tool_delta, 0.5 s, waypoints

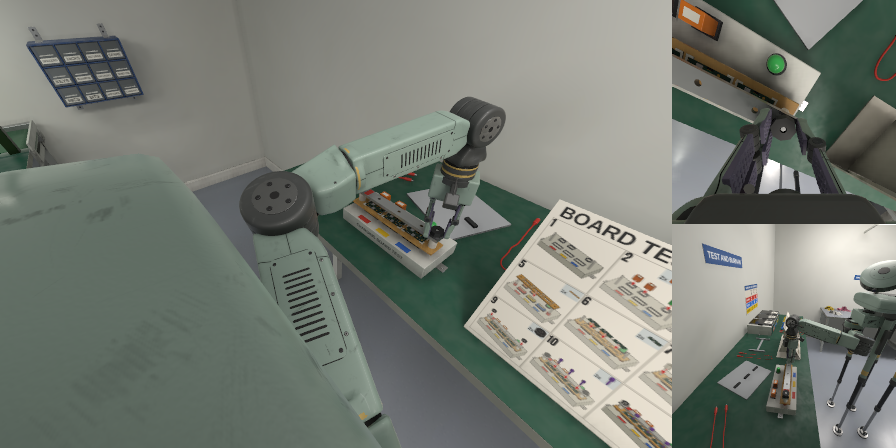R 237 416 459, 0 100 0, 92 0 -39, 31. Base. Head 52 41. Camera 536, 0 66 75, 100 0 0

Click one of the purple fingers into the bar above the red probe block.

R499501499499499501507 B500500500
